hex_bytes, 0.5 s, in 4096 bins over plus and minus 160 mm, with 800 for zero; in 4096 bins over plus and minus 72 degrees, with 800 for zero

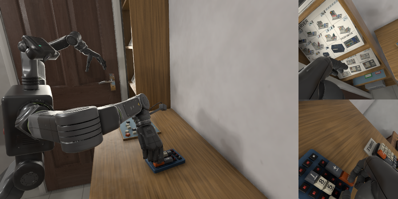R 0 422 600, -2 100 6, 43 6 -90, 7, tips 18 31 106, 18 63 106, 6 43 74, -10 40 65, -21 39 59. L -356 141 1214, 0 100 0, -87 0 -49, 96, tips 15 12 123, 21 -106 124, 4 -106 125, -13 -107 122, -28 -104 102. Base. Camera 451, -1 29 96, 100 5 0

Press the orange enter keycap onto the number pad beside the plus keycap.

8A76576B07F57F5770E928008008008077F57FA80080080080080080080080080080D7F1803800800800000800800800800800800800800800800800800800800800800800800
